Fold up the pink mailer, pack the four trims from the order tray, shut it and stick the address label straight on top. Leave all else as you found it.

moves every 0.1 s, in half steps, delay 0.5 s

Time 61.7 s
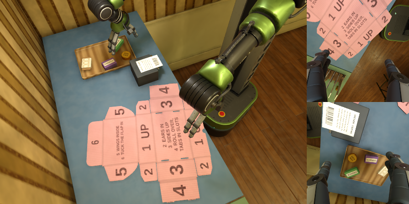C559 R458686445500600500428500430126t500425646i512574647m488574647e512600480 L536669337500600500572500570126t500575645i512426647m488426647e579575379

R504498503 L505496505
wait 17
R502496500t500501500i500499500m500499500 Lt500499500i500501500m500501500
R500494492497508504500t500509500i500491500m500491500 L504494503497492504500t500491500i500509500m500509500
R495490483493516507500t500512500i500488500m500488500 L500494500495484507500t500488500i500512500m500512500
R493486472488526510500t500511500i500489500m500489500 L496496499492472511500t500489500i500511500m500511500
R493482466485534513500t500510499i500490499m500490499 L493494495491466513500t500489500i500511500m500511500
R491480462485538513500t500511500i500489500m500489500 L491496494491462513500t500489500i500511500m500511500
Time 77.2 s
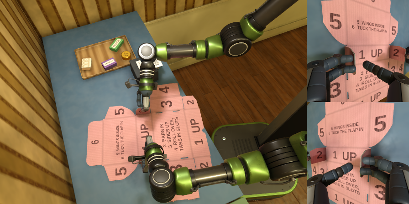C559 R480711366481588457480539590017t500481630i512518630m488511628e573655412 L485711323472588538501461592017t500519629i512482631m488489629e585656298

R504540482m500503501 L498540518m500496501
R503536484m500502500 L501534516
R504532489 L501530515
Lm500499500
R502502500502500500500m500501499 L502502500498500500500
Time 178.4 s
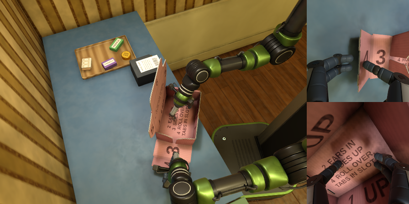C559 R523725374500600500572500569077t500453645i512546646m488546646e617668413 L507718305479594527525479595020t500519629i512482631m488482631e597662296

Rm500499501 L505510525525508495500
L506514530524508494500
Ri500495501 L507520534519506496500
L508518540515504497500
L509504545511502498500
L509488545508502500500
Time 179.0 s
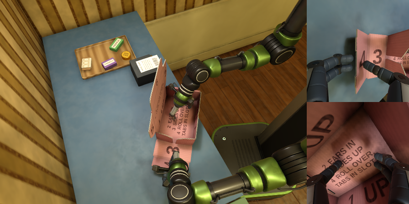C559 R523725374500600500572500569077t500453645i512547646m488546646e617668413 L508719309483591537527468591020t500519629i512482631m488482631e595661295

L508474542509502498500i500501499
L509466538513504498500
L507458536517504497500
L509452538
L509450547502500498500
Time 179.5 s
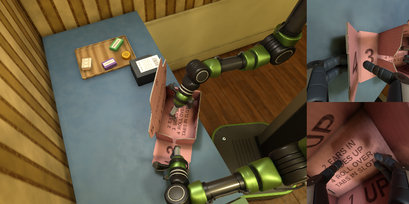C559 R523725374500600500572500569076t500453646i512547647m488546646e617668413 L509720317486587548529457586021t500519629i512481631m488482631e594660296

Ri500494501m500498501 L511452557489498502500
L513458568479494504500m500503499
L514470574472492507500t500499500
L515484578468492506500m500505500
L509494545475492505500
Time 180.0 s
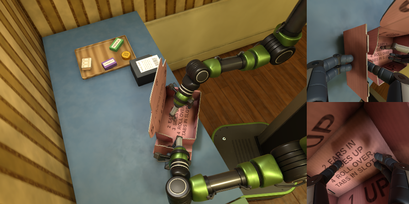C559 R523725374500600500572499569076t500453646i512547647m488546647e617668413 L511711325488583555530450582021t500519629i512482630m488480631e596661298

L498498491t500496498
L491494451496496501500t500495497m500505502
L488480438496496501500m500505502
L489452445494498501500t500499499
L491424455t500501501
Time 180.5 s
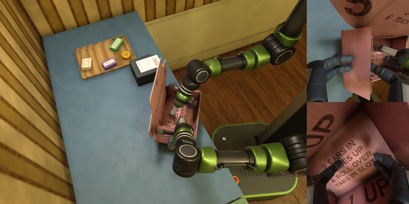C559 R523725374500600500572499569076t500453646i512546647m488546647e617668413 L513704339482592536528470591024t500522631i512482630m488480629e604664304

Ri500494500 L494426470
Rt500502500 L497452485m500498500
Lm500497499
hold
Rm500499500
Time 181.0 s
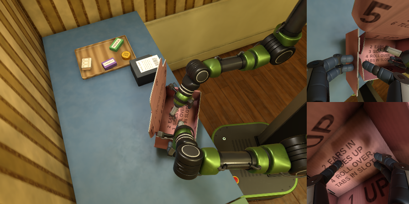C559 R523725374501600500572499569076t500453646i512546647m488546647e617668413 L511697328481593532526474593017t500518629i512482630m488485631e602664302

Lt500501500i500499500m500499500
L495504493500498502500t500509500i500491500m500491500
Rm500499501 L490510480499496504500t500512500i500488500m500488500
L482520460499494506500
L475528442498492510500
L469532429498490512500
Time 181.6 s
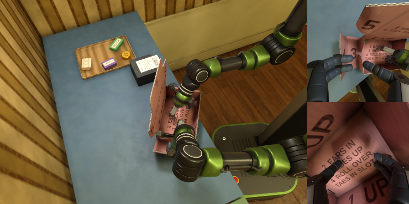C559 R523725374501600500572499569076t500453645i512546646m488546646e617668413 L511691326481593531526474593020t500519630i512482630m488482630e600663301

Rt500502501 L467534422495490513500
L470544427496490511500
L474556438498492510500
Rm500499501 L482566460501494506500
L490570480504496503500
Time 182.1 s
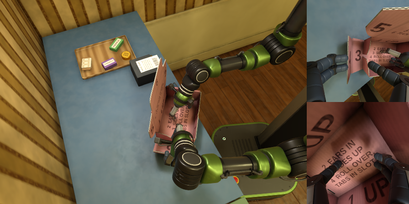C559 R523725374501600500572499569077t500453645i512546646m488546646e617668413 L506695316475592530523476594043t500531630i512471630m488471631e600663299

L500556502508498500500
Rt500502500 L504532519515500497500
L507506536521500496500
Ri500494501 L509490547524500494500
L513486560527500495500
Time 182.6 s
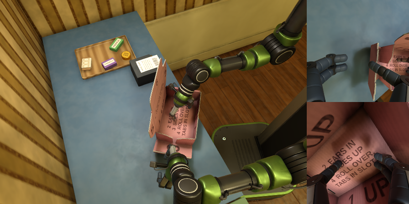C559 R523725374500600500572500569076t500453646i512546646m488546646e618668413 L501706304468590528520478596043t500531630i512470630m488470631e598662295

L515490570534500494500
L515500576538500493500
L515510576538500491500
L516516573534500493500
Rm500498501 L515520566527500495500
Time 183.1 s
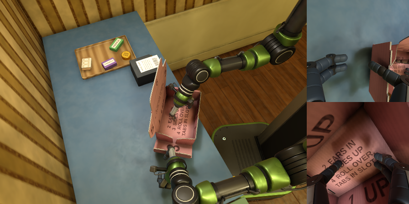C559 R523725374500600500572500569076t500453646i512546646m488546647e617668413 L502710310470587540518465592043t500531630i512470630m488470631e599662296

L513516560511500498500t500501500
Rt500501500 L511506555494500501500
L511498549481500504500
L508496540475500505500t500501501
L506498532474500507500
